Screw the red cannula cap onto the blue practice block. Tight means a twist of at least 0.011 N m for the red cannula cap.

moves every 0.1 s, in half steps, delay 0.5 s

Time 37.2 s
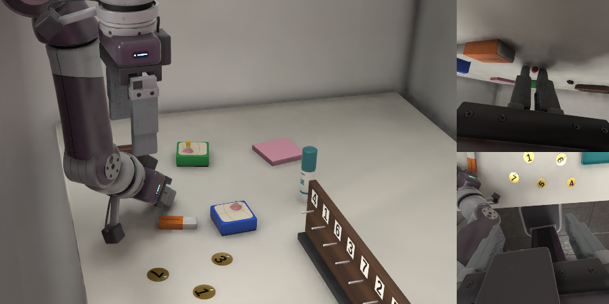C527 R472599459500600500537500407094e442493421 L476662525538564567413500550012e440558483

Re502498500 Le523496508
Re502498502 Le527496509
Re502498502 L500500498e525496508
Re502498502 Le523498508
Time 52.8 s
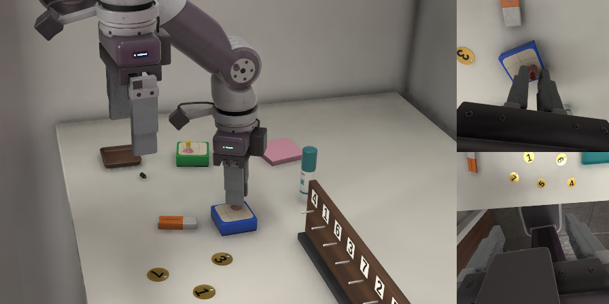C527 R472599459500600500537500407094e441493421 L505655511503600501515498599018e448560492

L498498498496382496500
L498496498496380496500
L496498496496380496500
L496498498494380497500
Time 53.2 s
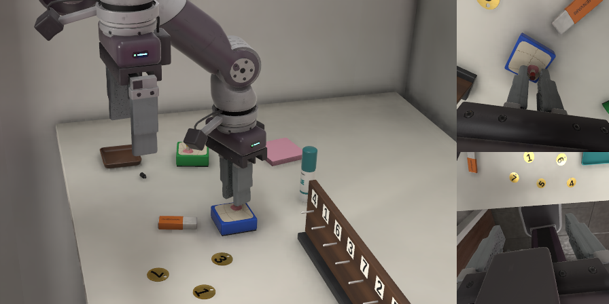C527 R472599459500600500537500407094e441493421 L505655511503600501432501573018e448560492

L498496498494380497500
L500496498496378498500
L500496498496380498500
L498496498496380496500
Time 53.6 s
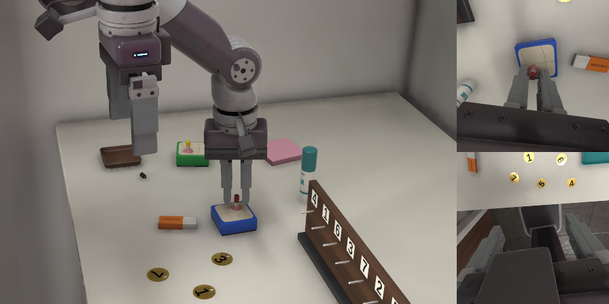C527 R472599459500600500537500407094e441493421 L505655511503600501400503492018e448560492

L498498498498398496500
L498498498498444500500
hold
hold
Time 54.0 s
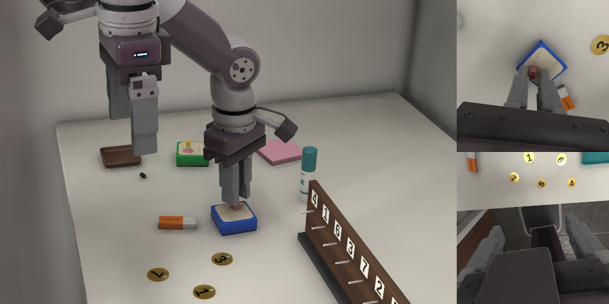C527 R472599459500600500537500407094e441493421 L505655511503600501445502417018e448560492

hold
hold
hold
L496496498
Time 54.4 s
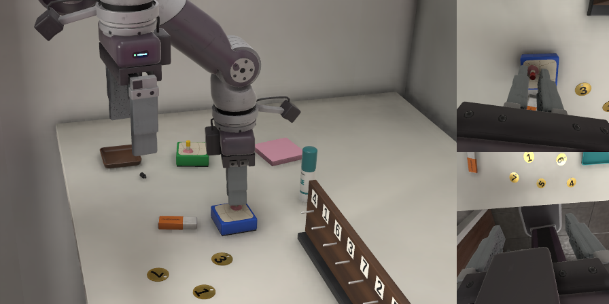C527 R472599459500600500537500407094e441493421 L505655511503600501510501401018e448561492

hold
hold
hold
L498494496500500498497
hold
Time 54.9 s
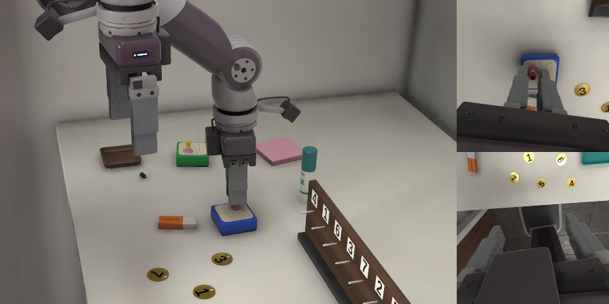C527 R472599459500600500537500407094e441493421 L505655511503600501510500401018e448561492

L498496498500500500497
hold
L498498498502500500497
hold
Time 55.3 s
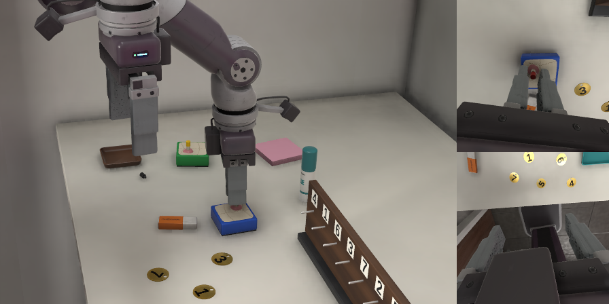C527 R472599459500600500537500407094e441493421 L505655511503600501510500401018e448560492

L496498498500500500497
hold
L498498498500508500500
L498498498502548502500
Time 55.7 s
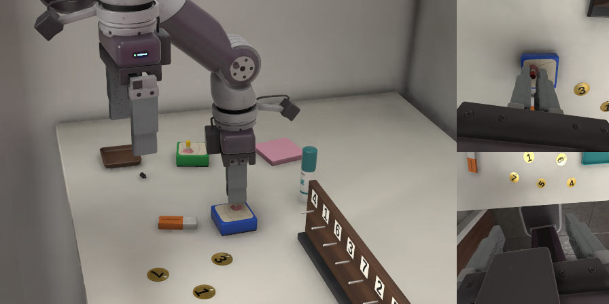C527 R472599459500600500537500407094e441493421 L505655511503600501510500401008e448559492

L498498498504594502500
L498498498504616502500
L498500498504620502500
L498500498506620503500
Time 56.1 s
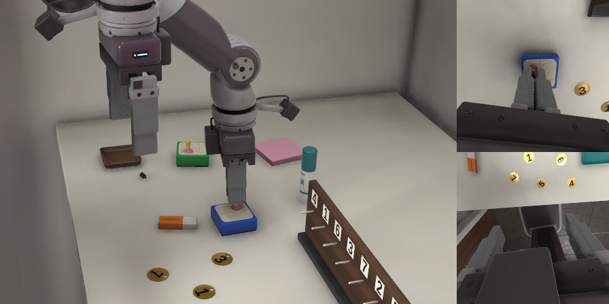C527 R472599459500600500537500407094e441493421 L505655511504600501510501400007e448559492

L498500496506620503500
L498500496504620502500
L498500498504622502500
L496500498504620504500
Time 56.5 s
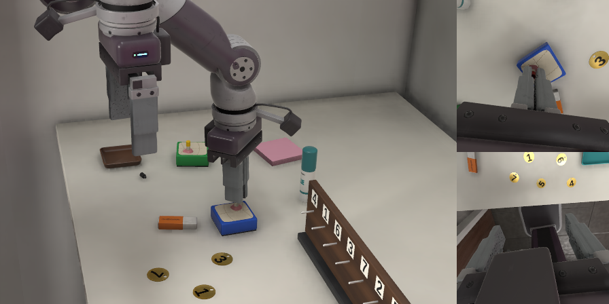C527 R472599459500600500537500407094e441493421 L505655511503600501445503417007e448559492

L496500498504620504500
L496500498504620502500
L496500498504620502500
L496500498506620503500
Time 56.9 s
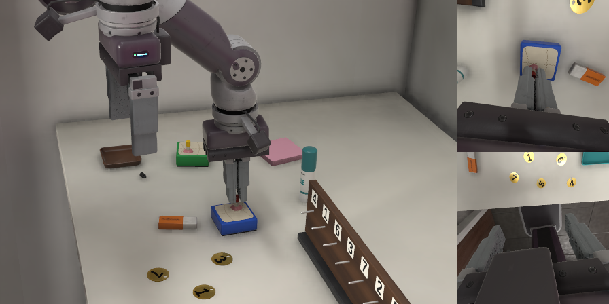C527 R472599459500600500537500407094e441493421 L505655511504600501400504492007e448560492

L496500498506620503500
L496500498506620503500
L496502498504620504500
L496502498504622504500
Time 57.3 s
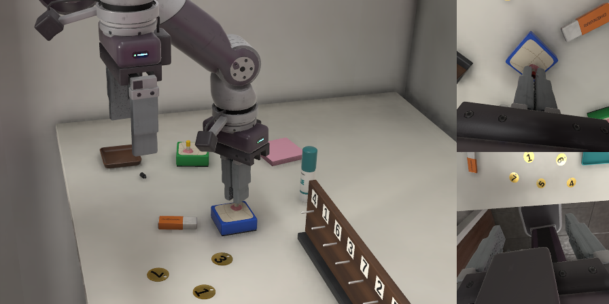C527 R472599459500600500537500407094e441493421 L505655511504600501432502573007e448560492

L496502498506620501500
L496502498506618501500
L496502498506620503500
L496502498504622504500
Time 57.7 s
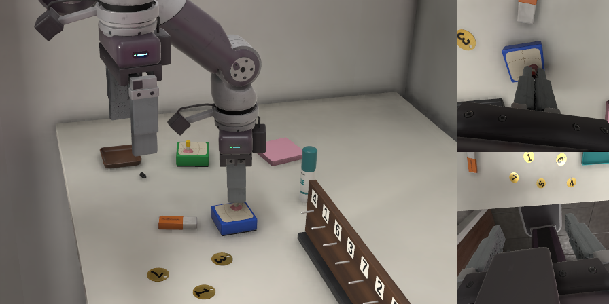C527 R472599459500600500537500407094e441493421 L506655511503600501514498599007e448560492

L496502498504620502500
L496502498506620501500
L496502498506620501500
L496502498506620503500
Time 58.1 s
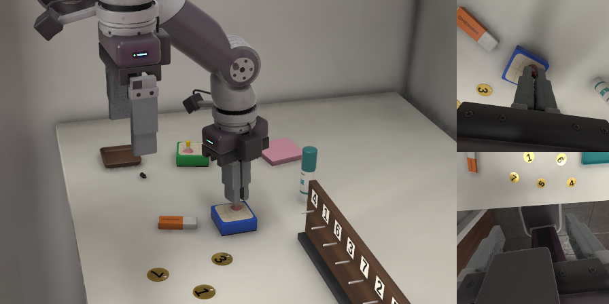C527 R472599459500600500537500407094e441493421 L505655511504600501586496551007e448560492

L496502498504612504500
L498502498502570502500
L498502498500524500511
hold
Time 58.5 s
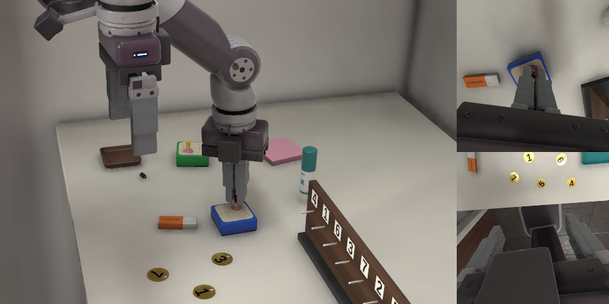C527 R472599459500600500537500407094e441493421 L505655511504600501593497464007e448560492

hold
hold
L498496498502492498500
L498496498500450498500
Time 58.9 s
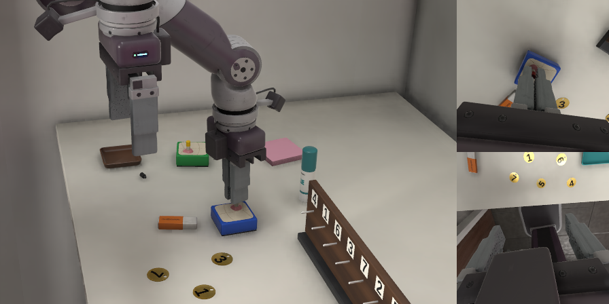C527 R472599459500600500537500407094e441493421 L505655511503600501552499415007e448561492

L496496498496406498500
L496498498496384498500
L498498498496380498500
L498498498496380496500
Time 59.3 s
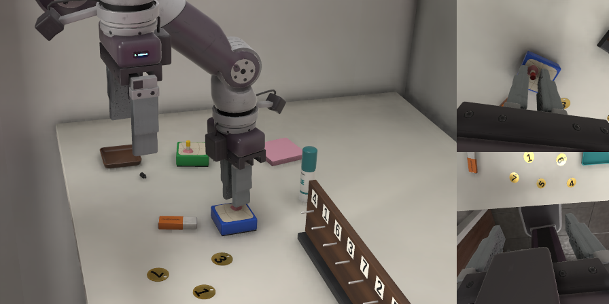C527 R472599459500600500537500407094e441493421 L505656511503600501553499415018e447561492

L496498498496380496500
L496496498494380499500
L500494498494380499500
L498498498496380498500
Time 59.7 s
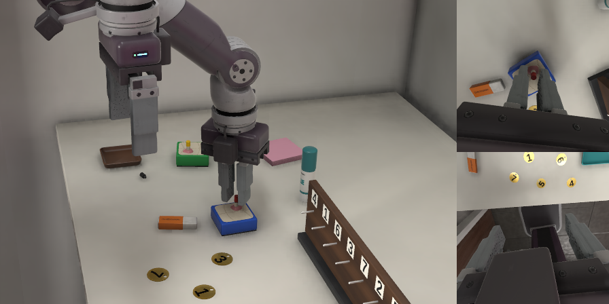C527 R472599459500600500537500407094e441493421 L505655511503600501595497468018e448560492

L498500498496380498500
L498498498496380496500
L498496498496380496500
L496496498496380498500
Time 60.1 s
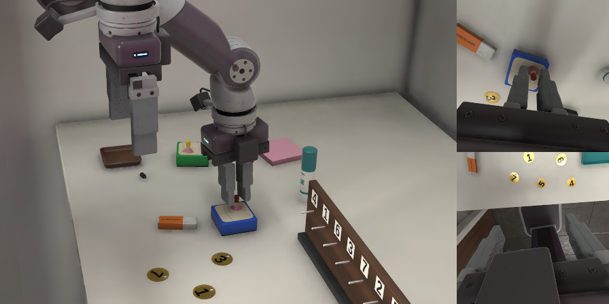C527 R472599459500600500537500407094e441493421 L505655511503600501584497554018e448560492

L496496498494380499500
L498496498496380496500
L498498498496380496500
L498498496496380496500
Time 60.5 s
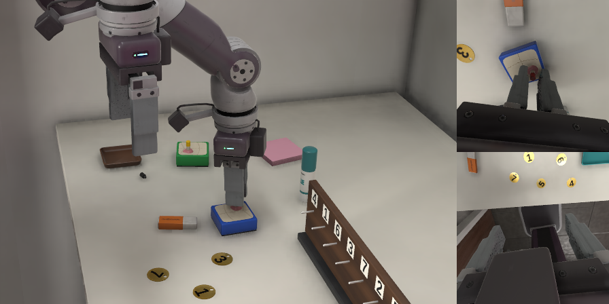C527 R472599459500600500537500407094e441493421 L505655511504600501510498599018e447561492

L498496498496380498500
L498496498494380499500
L498498498496380496500
L498498498496380496500
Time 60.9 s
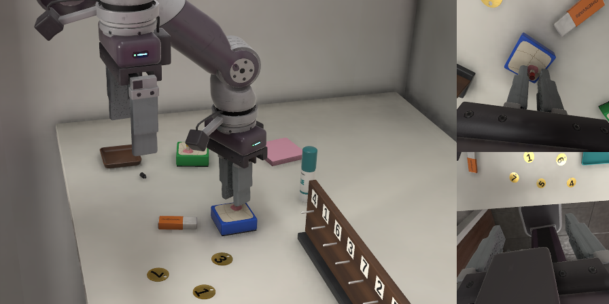C527 R472599459500600500537500407094e441493421 L505655511503600501428501569018e447561492

L498496498496380496500
L498496498496380496500
L498498498496380496500
L498498498496380498500
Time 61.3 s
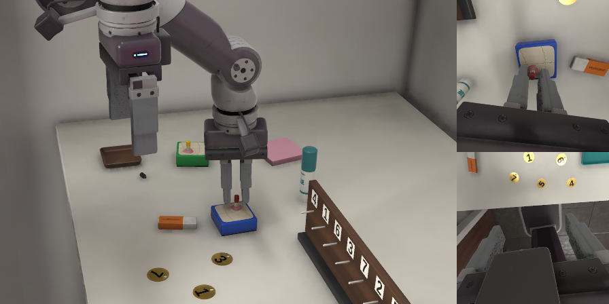C527 R472599459500600500537500407094e441493421 L505655511503600501401503487018e447561492

L498496498496386498500
L498496498498430498500
hold
L498498498
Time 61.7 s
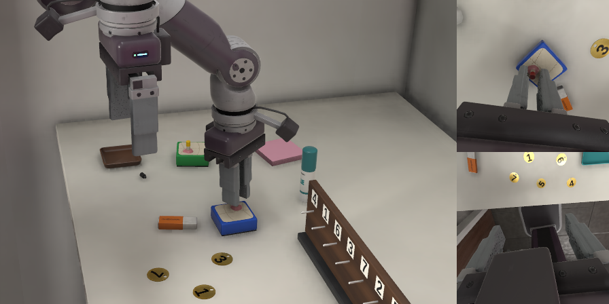C527 R472599459500600500537500407094e441493421 L505655511504600501448503415018e447560492

L498498498500500500500
hold
hold
L498496498
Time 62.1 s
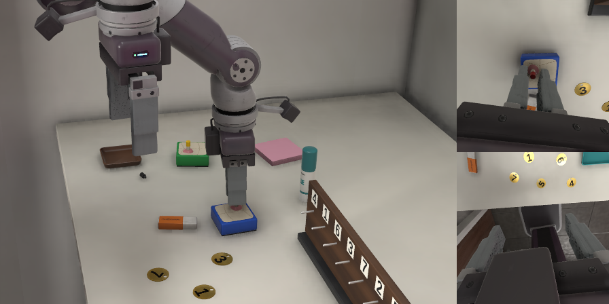C527 R472599459500600500537500407094e441493421 L505655511503600501511501401018e447560492

L498494498500500500497
hold
L498496498500500500497
hold
L498498498500500500497
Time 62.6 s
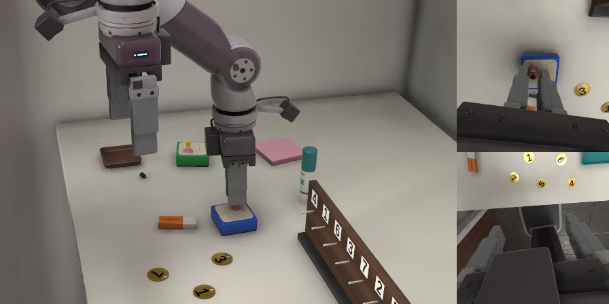C527 R472599459500600500537500407094e441493421 L505655511503600501511501401018e447561492

hold
L498498498500500500497
hold
L498498498502508500500
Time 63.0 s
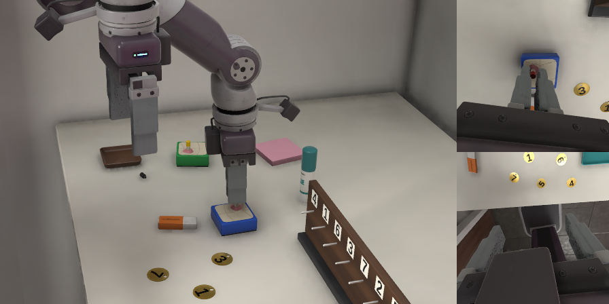C527 R472599459500600500537500407094e441493421 L505655511503600501511501401012e447561492

L498498498502550500500
L498498498504596502500
L498500498504616502500
L498500498504620502500
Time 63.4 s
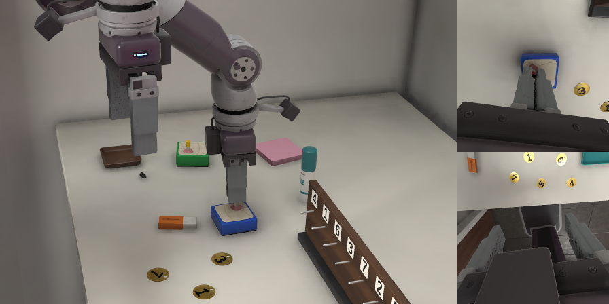C527 R472599459500600500537500407094e441493421 L505655511503600501511500401007e447561492

L498500498504620502500
L498500498504620502500
L498500498506620501500
L498500498506620501500
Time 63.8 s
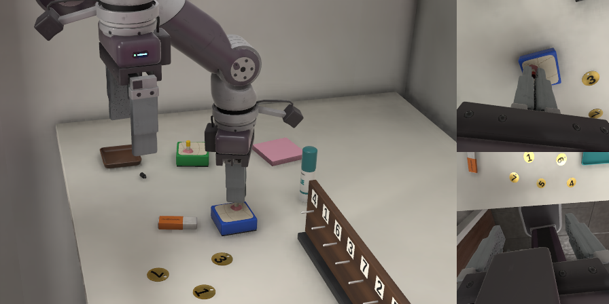C527 R472599459500600500537500407094e441493421 L505655511503600501475502403007e447561492

L498500498504622504500
L498500498504620504500
L498500498504620502500
L498500498504620502500
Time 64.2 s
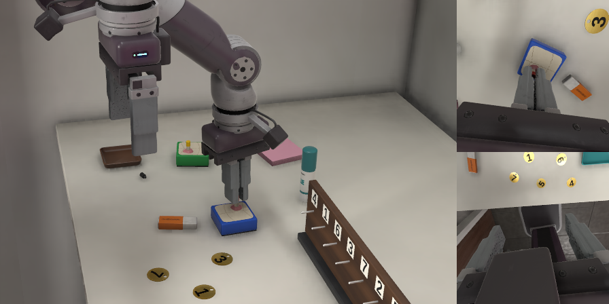C527 R472599459500600500537500407094e441493421 L505655511503600501409503459007e447561492

L498500498506620501500
L498500498506620501500
L498500498506620503500
L498502498504618504500
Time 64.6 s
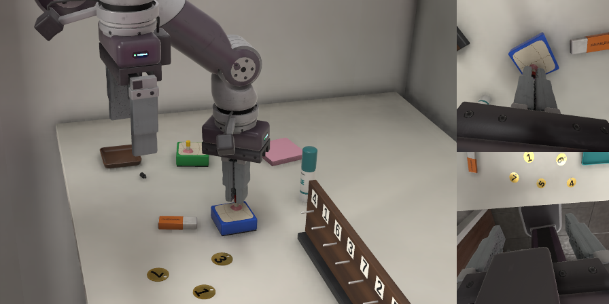C527 R472599459500600500537500407094e441493421 L505655511503600501411502546007e447561492

L496502498504620502500
L496502498506620501500
L496502498506620501500
L498502498506620503500
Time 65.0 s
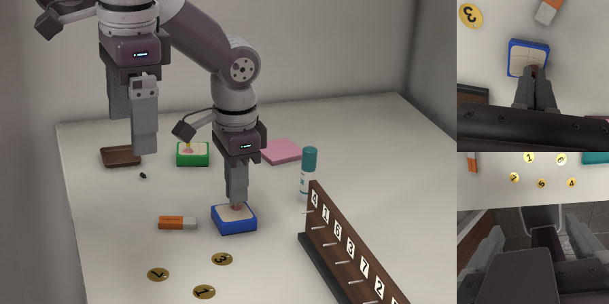C527 R472599459500600500537500407094e441493421 L506655511504600501481500598007e447561492

L498502498506620503500
L498502498504620502500
L498502498504620502500
L498502500506620501500
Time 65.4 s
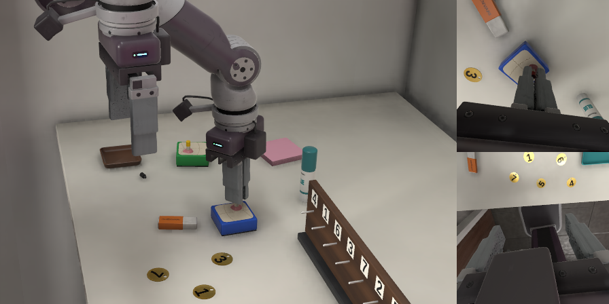C527 R472599459500600500537500407094e441493421 L506655511504600501565497576007e447561492

L498502498506620501500
L498502498504612502500
L498502498502570502500
L498502498502526500511
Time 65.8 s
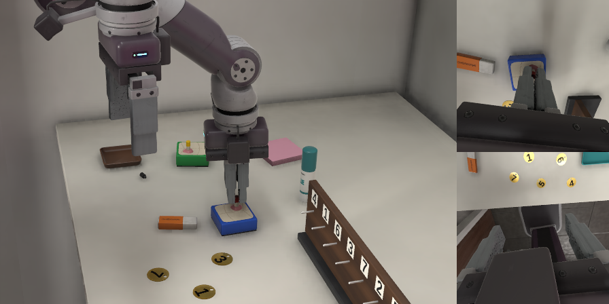C527 R472599459500600500537500407094e442493421 L505655511503600501600497496007e447561492

hold
hold
hold
L498496498500490500500
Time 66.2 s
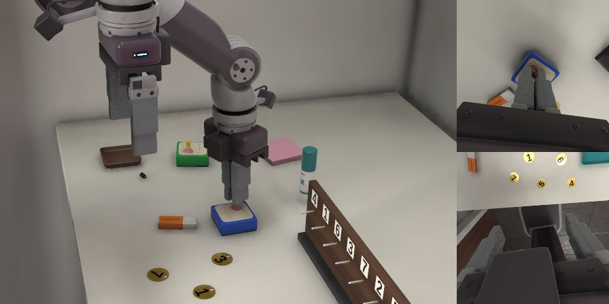C527 R472599459500600500537500407094e442493421 L505655511503600501562499421007e447561492

L498496498498450498500
L498498498496406498500
L498498498496384498500
L498498498496378498500
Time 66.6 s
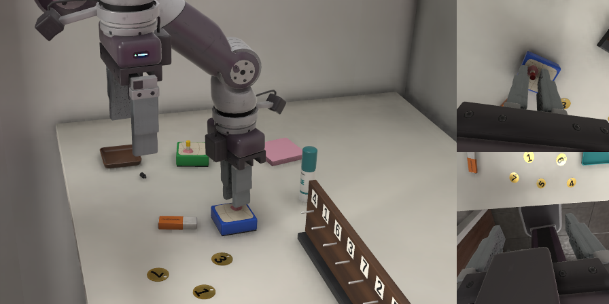C527 R472599459500600500537500407094e441493421 L505656511503600501552499414018e447561492

L498496498496378496500
L496496498496380496500
L498496498496380498500
L496498498496380498500
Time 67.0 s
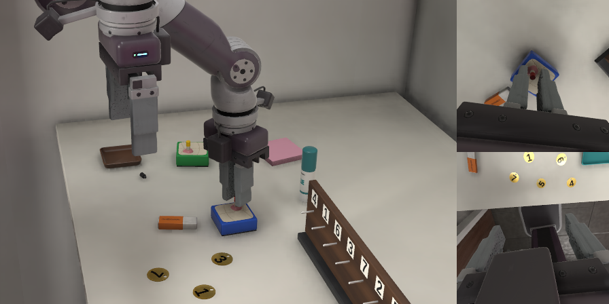C527 R472599459500600500537500407094e441493421 L506656511503600501579498438018e447562492

L496498498496380498500
L498496498496382496500
L498498498496380496500
L498496498494378497500
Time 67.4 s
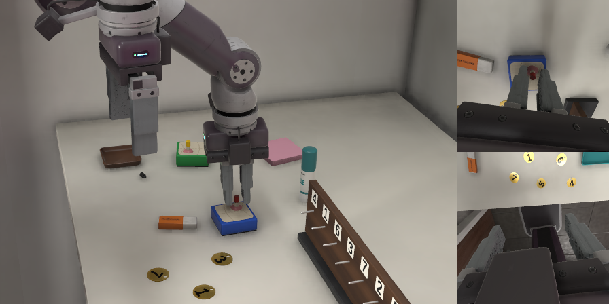C527 R472599459500600500537500407094e441493421 L506655511504600501597496524018e447561492

L498496498494378499500
L496496498496380498500
L496498496496380498500
L498496498496380496500
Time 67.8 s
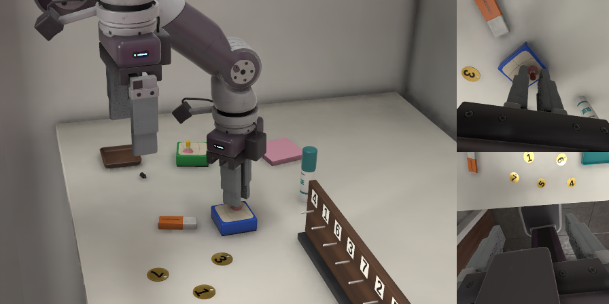C527 R472599459500600500537500407094e441493421 L505656511503600501543497590018e447561492

L498498498496378496500
L498498498496380496500
L498498498496382496500
L498496498494380497500
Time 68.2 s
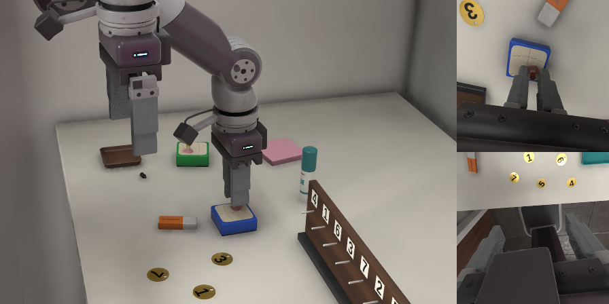C527 R472599459500600500537500407094e441493421 L505655511503600501455500589018e447562492

L498496498494378497500
L498498498496380498500
L498498498496382498500
L498498498496380496500
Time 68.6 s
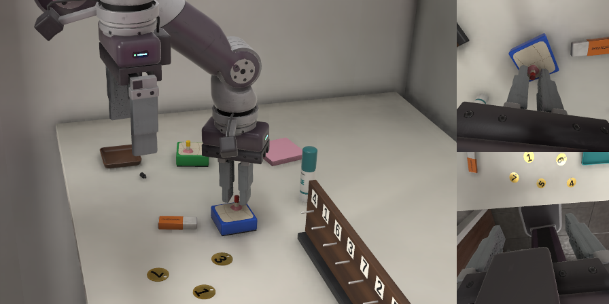C527 R472599459500600500537500407094e441493421 L505655511503600501402503521018e447561492

L498496498496380496500e502494500
L498496498496386498500
L498496498498428498500
hold
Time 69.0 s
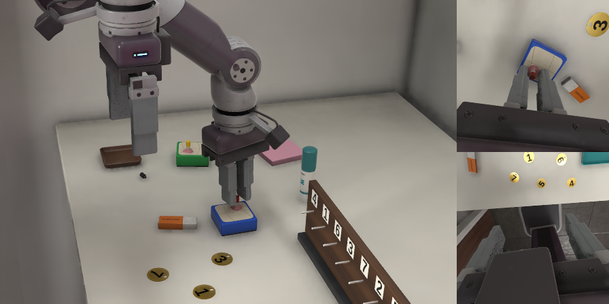C527 R472599459500600500537500407094e441493421 L505655511503600501423503437018e447562492

hold
hold
L498498498500500500497
hold
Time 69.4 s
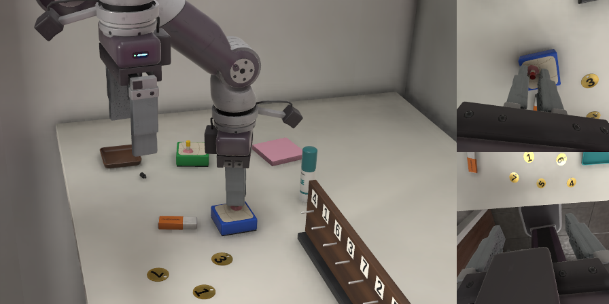C527 R472599459500600500537500407094e441493420 L505655511503600501499501400018e447561492

L498498498500500500497
hold
L498496498500500500497
L498496498
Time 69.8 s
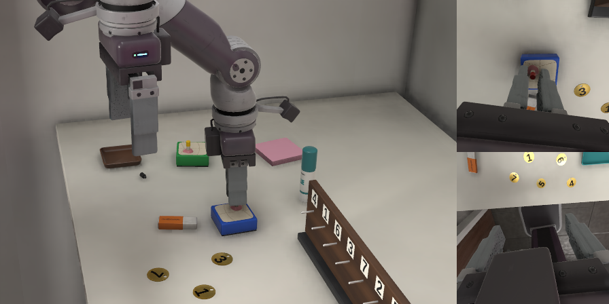C527 R472599459500600500537500407094e441493420 L505655511504600501511501401018e448560492

L498496498500500500497
hold
hold
hold
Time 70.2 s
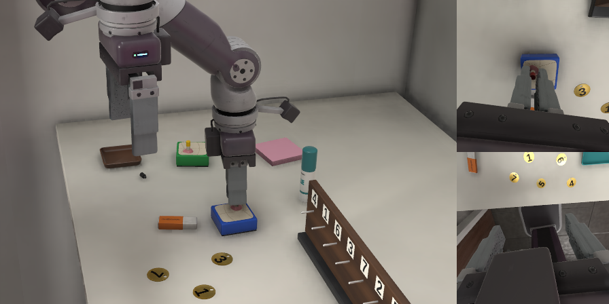C527 R472599459500600500537500407094e441493420 L505655511503600501511501401008e447561492

L498498498502528500500
L498498498504574502500
L498498498504608502500
L498498498504620502500
L498498498504620502500
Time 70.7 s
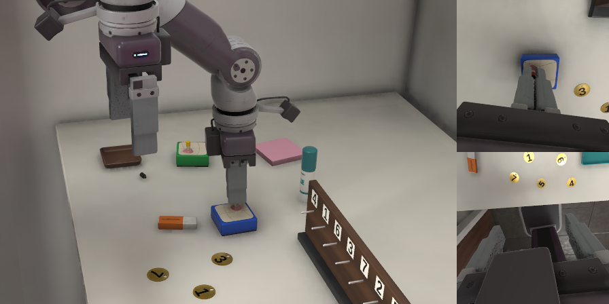C527 R472599459500600500537500407094e441493420 L505655511503600501511500401007e447561492

L498500498506620501500
L498500498506620501500
L498500498504620504500
L498500498504618504500
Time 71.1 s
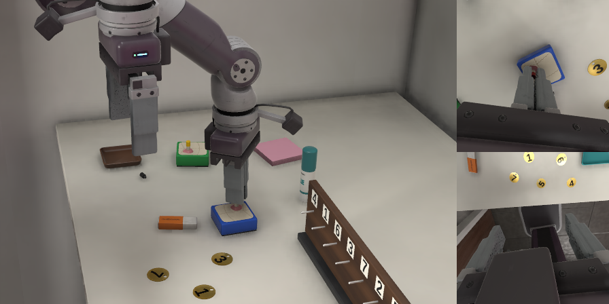C527 R472599459500600500537500407094e441493420 L505655511503600501454502411007e447561492

L498500498504620502500
L498500498506620501500
L498500498506620501500
L498500498506622503500
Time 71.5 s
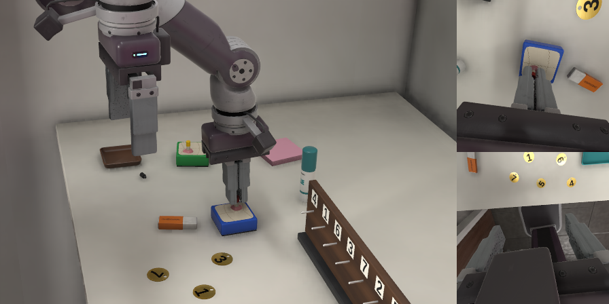C527 R472599459500600500537500407094e441493420 L505655511504600501402504481007e447561492

L498500498504620504500
L498500498504620502500
L496500498504618502500
L496500498506620501500
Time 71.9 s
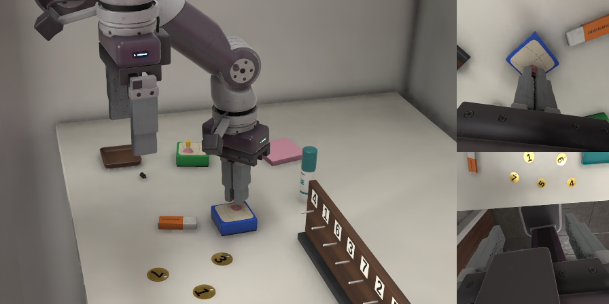C527 R472599459500600500537500407094e441493420 L505655511504600501424502565007e447561492

L496500498506620501500
L498502498506620503500
L498502498506620503500
L498502498506620501500
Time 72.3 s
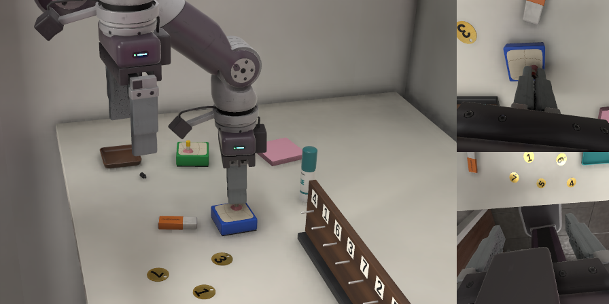C527 R472599459500600500537500407094e441493420 L506655511504600501503499600007e447562492

L498502498504620502500
L498502498504620504500
L498502498506620501500
L498502498506620501500
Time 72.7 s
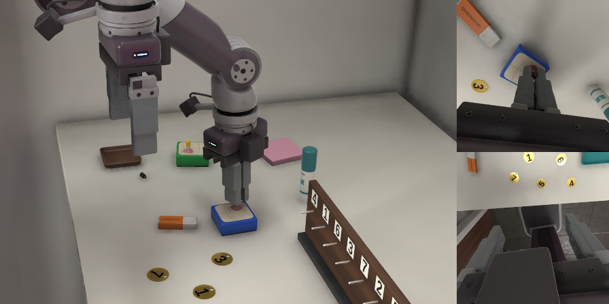C527 R472599459500600500537500407094e441493420 L506655511503600501580497560007e447562492

L498502498504620502500
L498502498504594502500
L498502498502544500500
L498502498500512500511
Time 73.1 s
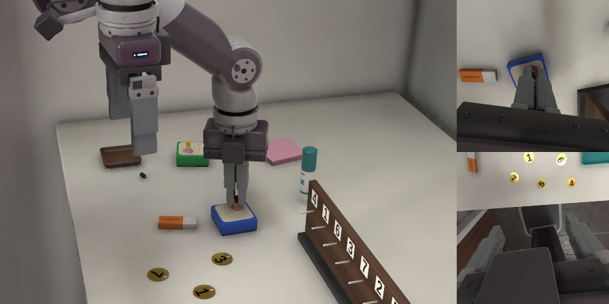C527 R472599459500600500537500407094e441493420 L505655511503600501597498474007e447563492

hold
hold
hold
L498496498500476498500
